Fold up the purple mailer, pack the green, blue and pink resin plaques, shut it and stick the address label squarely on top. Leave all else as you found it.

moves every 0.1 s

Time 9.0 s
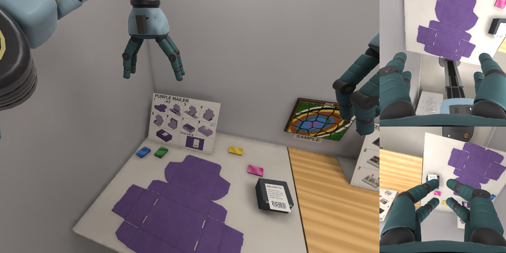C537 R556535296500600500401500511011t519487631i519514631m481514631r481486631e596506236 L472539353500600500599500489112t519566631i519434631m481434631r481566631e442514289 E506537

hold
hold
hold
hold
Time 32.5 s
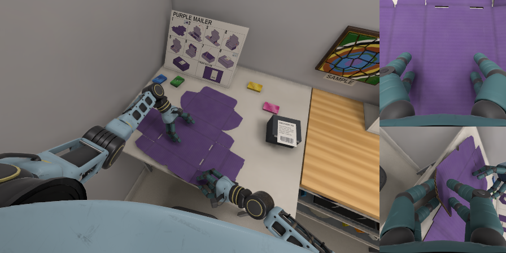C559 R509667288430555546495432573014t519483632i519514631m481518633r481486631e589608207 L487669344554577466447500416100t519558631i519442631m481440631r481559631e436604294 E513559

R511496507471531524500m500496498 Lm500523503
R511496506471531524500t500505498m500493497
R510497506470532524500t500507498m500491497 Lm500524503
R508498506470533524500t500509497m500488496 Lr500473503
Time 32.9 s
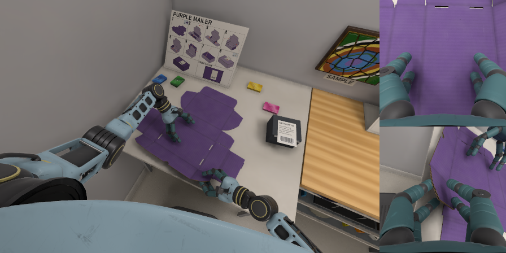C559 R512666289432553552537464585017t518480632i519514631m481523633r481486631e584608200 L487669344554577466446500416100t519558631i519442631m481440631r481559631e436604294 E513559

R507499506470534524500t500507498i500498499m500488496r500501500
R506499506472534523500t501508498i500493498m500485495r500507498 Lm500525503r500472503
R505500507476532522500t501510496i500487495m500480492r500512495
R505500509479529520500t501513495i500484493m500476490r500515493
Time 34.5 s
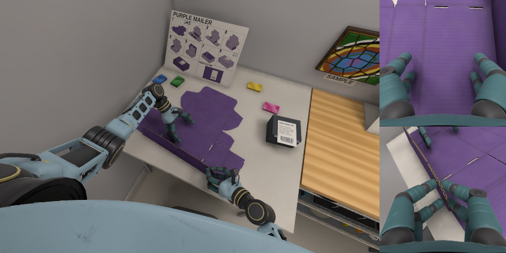C559 R516665294445552566583523551003t519485631i519504627m481514631r481495628e560610188 L487669344554577466447500415100t519558631i519442631m481441631r481559631e436604294 E513559

R498498499518469476500t500502499m500498499r500498501e543501517
R498499501520469477500i500501500r500498501
R497499502521469478500t500501500r500498501 Lr500469503
R498499502518474482500t500502500i500499500m500497499r500499500
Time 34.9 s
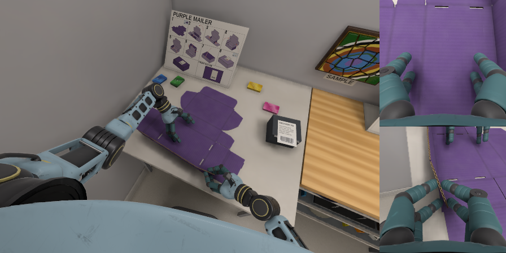C559 R515664293437553558562489578003t519486630i519505627m481514631r481493629e574610194 L487669344554577466447500415100t519558631i519442631m481441631r481559631e436604294 E513559

R499500502511483489500t500504499i500500501m501493498r500502499 Lm500529503
Rm501494498
Rm501495499r500502500
Rt500502500i500501501m501498500r500499501 Lr500468503
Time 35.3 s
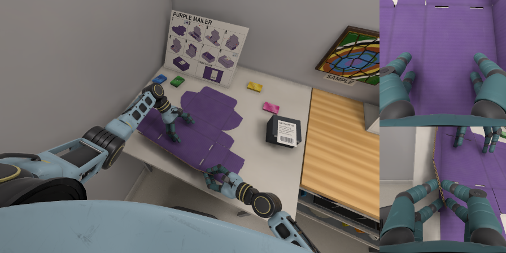C559 R515664292435553554552479583003t519487631i519506629m481512631r481494629e580609198 L487669344554577466447500415100t519558631i519442631m481441631r481559631e436604294 E513559

Rt500501500i500502501m501500500r500498501
Ri500503501r500497501
Rt499500500i500503501m501500500r500497501 Lm500529503
R499501504i500503501m501500500r500497501 Lr500467503
hold
Ri500502501r500498501
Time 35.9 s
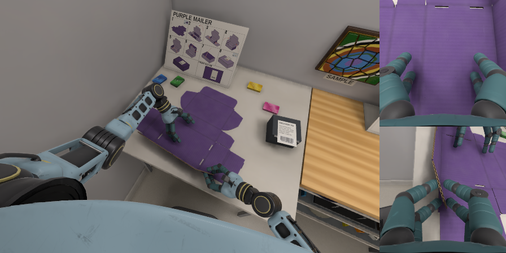C559 R515664293435553554552479583007t518486631i519509630m481513631r481490630e580609198 L487669344554577466447500415100t519558631i519442631m481442631r481559631e436604294 E513559

Lm500529503
hold
Rt501500500 Lr500466502
hold
R499499504500499500500
R499490506500493500500
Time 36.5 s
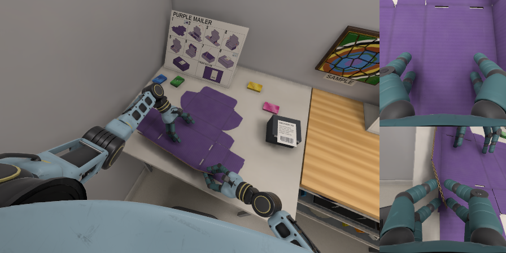C559 R515664293435553554552479583008t519485631i519510630m481513631r481490630e580609198 L487669345554577466447500415100t519558631i519442631m481442631r481559631e436604294 E513559

R498480510499488501500
R497476523495491503500t500501500 Lm500529503r500466502
R495478536491499506500i500501500m500499499
R484484542488506507500i500504501m500501500r500496501
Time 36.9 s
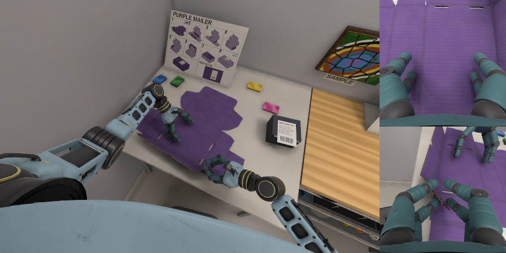C559 R514656300429553546546486588008t519486631i519510630m481513631r481488631e583611205 L487669344554577466447500415100t519558631i519442631m481442631r481559631e436604294 E513559

R471488540488509508500m500501500 Lm500529503r500465502
R457494529490508506500r500497500
R447501519492506505500i500502500m500495499
R446510507m500498500
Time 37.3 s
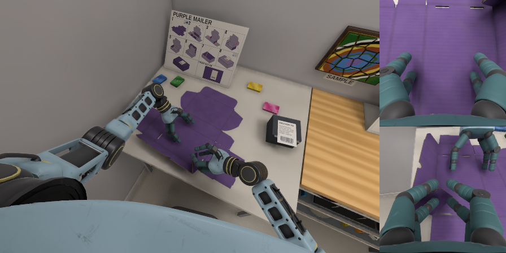C559 R501655308429553546554499584011t519486631i519514631m481514631r481485631e572617214 L487669344554577466447500415100t519558631i519442631m481443631r481558631e436604294 E513559

R452516499m500499500r500501500
R467515496r500500501
R486508498
R516495505r500499500 Lm500528502
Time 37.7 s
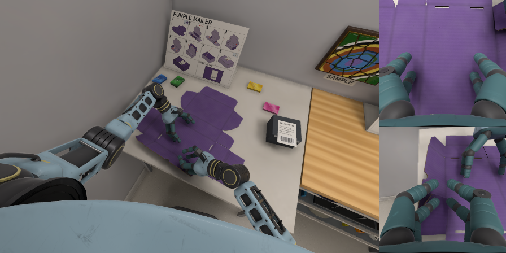C559 R491658307429553546554500584012t519486631i519514631m481514631r481486631e563619215 L488669344554577466447500415100t519558631i519442631m481443631r481558631e436604294 E513559

R538485510r500499500
R538485510r500499500
R523491507
Lm500527502
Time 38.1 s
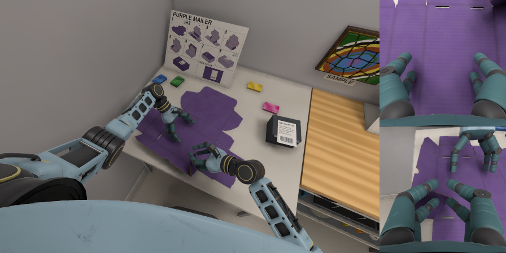C559 R501654309429553546554500584012t519486631i519514631m481514631r481486631e570618215 L487669345554577466447500415100t519558631i519442631m481443631r481558631e436604294 E513559

hold
hold
R514496486
R528492473498502501500 L500511497m500526502
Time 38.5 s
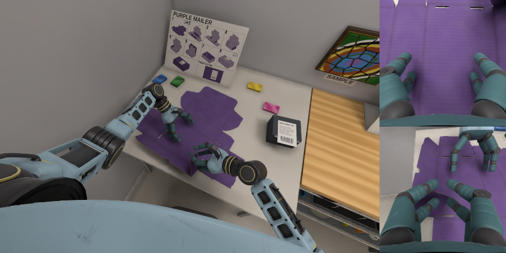C559 R503653307429553546554500584012t519486631i519514631m481514631r481486631e571617214 L488669344554577466447500415100t519558631i519442631m481443631r481558631e436604294 E513559

R543497478487511505500 L500501497
R549507497475522511500 L501491498
R552516514466530515500 L508490506499495498500m500522502
R552520521462534517500 L515492515499489498500m500509501r500487500
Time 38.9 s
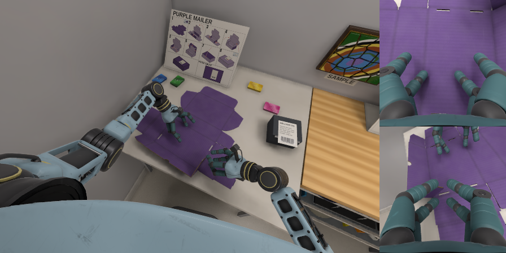C559 R519655304433558547570528565012t519486631i519514631m481514631r481486631e576614204 L489666344555577467449500414100t519558631i519442631m481466634r481528633e435605291 E513559

R550520524461535517500 L519495520499485497500m500484499r500520500
R547521528461536517500 L521498520500483498500m500478498r500529499
R543522534461536516500 L521499521500483498500m500479497r500527497
R540523539460536516500 L521502521500484498500r500516497
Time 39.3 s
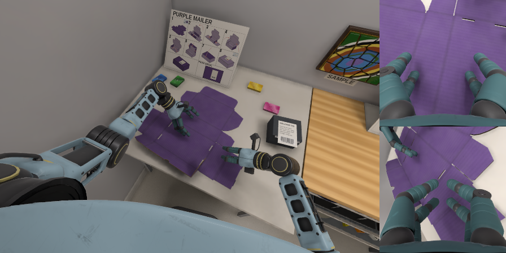C559 R535662314440566545578561513012t519486631i519514631m481514631r481486631e572617212 L496666351562575477466500406100t519558631i519442631m481446632r481552633e439604293 E513559

R537523542460535516500 L514511516500488499500r500508498
R533522541463533516500 L508521508m500497499
R520519531474524511500 L502519502
R505515519486513505500
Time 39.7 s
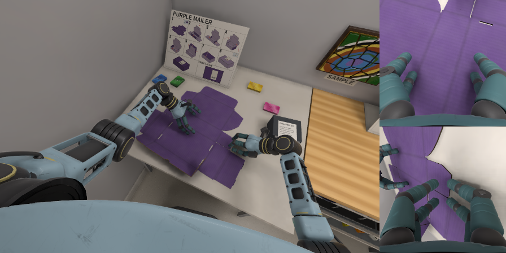C559 R545669327442572538562569463012t519486631i519514631m481514631r481486631e569618230 L499669356565574483473501404100t519558631i519442631m481444631r481559631e444601297 E513559

R494511511 Lm500497500
R491507509 Lm500497500
R492504506 Lm500497500
R493503505500500500500m500502501 L499513497
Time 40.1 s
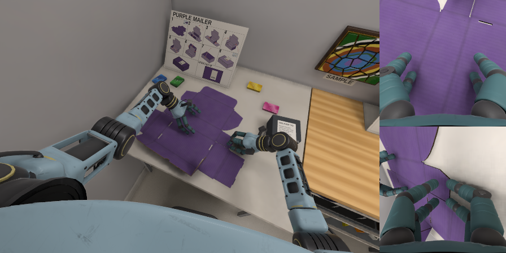C559 R543671330443573537562568460011t519486631i519513630m481513630r481486631e567618235 L498669357564575483473500404100t519558631i519442631m481443631r481558631e444600299 E513559

Lm500497500
R494504505i500502501m500502501
Lm500496500
hold
R495502505i500502502 Lr500501501
R496499505m500502502 Lm500496500
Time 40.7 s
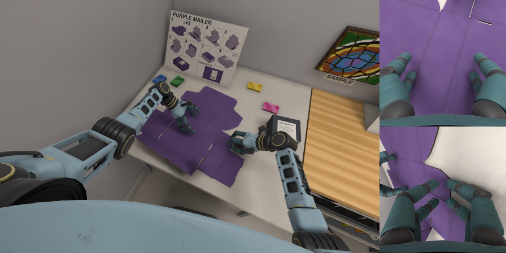C559 R543671330443574537562568459012t519486631i519514631m481514631r481486631e567618236 L498669357564575483473500404100t519558631i519442631m481443631r481557631e444600299 E513559

R496496505501500501500
R495492506502500503500
R494488507503500504500i500499501 Lm500495499
R492483507503500504500i500497500m500497500 L499513497499500499500m500494499
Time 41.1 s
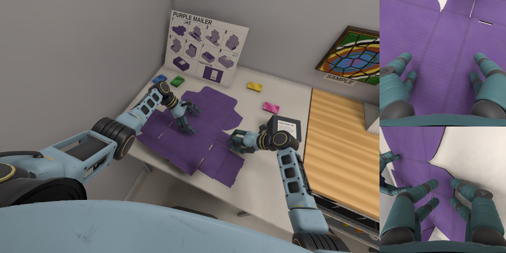C559 R543668330442572538560570460018t519486631i519520633m481520633r481486631e567618235 L499669357564575483474501404100t519558631i519442631m481444632r481558631e444600299 E513559

R489480509503500503500i500494499m500494499
R485478511i500492498m500492498 Lm500494499
R480478514i500490497m500490497 Lm500494499
R476479516i500489496m500488496 Lr500501501
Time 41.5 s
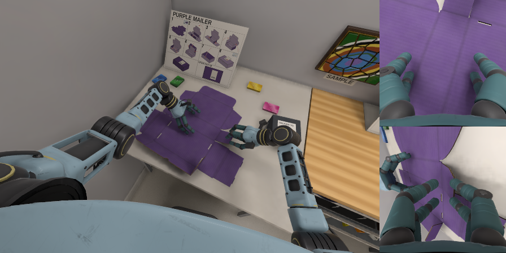C559 R540660332441571539559571461015t519486631i519517632m481518632r481486631e567618235 L498669357564575482474500404100t519558631i519442631m481438630r481559631e444600299 E513559

R479480514503499504500i500490497m500489497
R488481507505499507500i500494498m500492498 Lm500501500
R502492498507500510500m500497500 L501506496
R517510490508500511500i500502501m500502501 L500494495m500502500
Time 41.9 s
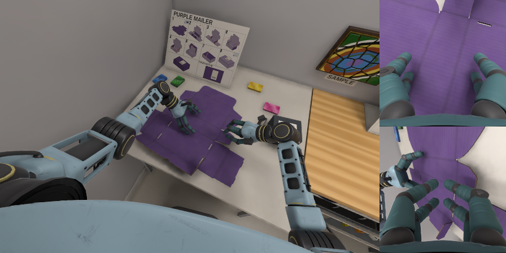C559 R537654333436564542554577465007t519486631i519509630m481508629r481486631e566618235 L499669356564575482473499404100t519558631i519442631m481438630r481559631e445600298 E513559

R525527486507500511500i500504501m500505502 L494488488500494499500r500498501
R527535484507500510500i500505501 L483488476501483497500m500504501
R522531484506500509500m500504501 L471492462501473497500m500503501r500499499
R513520487 L462497452501466496500
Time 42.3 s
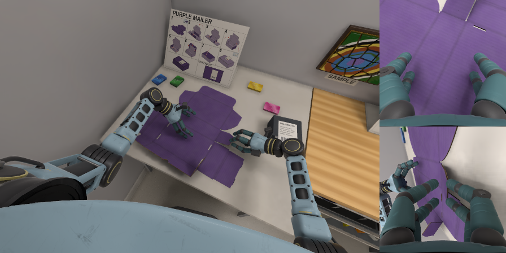C559 R545664328429553546544585471011t519486631i519514631m481513631r481486631e567618229 L493666348567574495493500400100t519558631i519442631m481441631r481558632e434611282 E513559

L460499449500464496500
R502503498 L460500450500463496500
L465505456500467497500
L476515470500478498500
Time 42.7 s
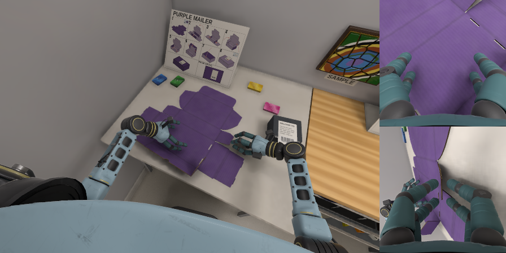C559 R546666328428552547543586472012t519486631i519514631m481514631r481486631e567618230 L481667334566571523533500405100t519558631i519442631m481442631r481558631e424618251 E513559

L488521484
L496517495
L498513497500499500500
Lm500501500
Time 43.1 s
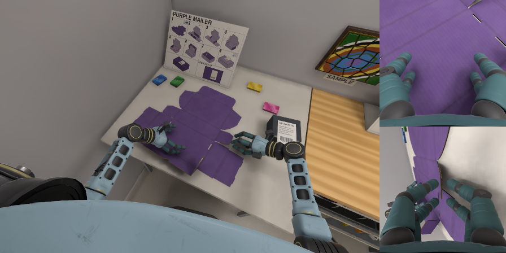C559 R546666328428552547543586472012t519486631i519514631m481514631r481486631e567618232 L479669333566570527538500407100t519558631i519442631m481441631r481558630e422618246 E513559

Lr500500501
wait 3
R498500500
Lm500501501r500499502
R498500499
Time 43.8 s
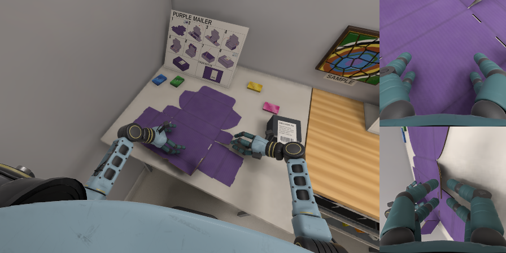C559 R546666328428552547543586472012t519486631i519514631m481514631r481486631e567618231 L479669333566570527537500407100t519558631i519442631m481441631r481558631e422618246 E513559

hold
Lm500502501
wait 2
R492504509
R484507517500500499500
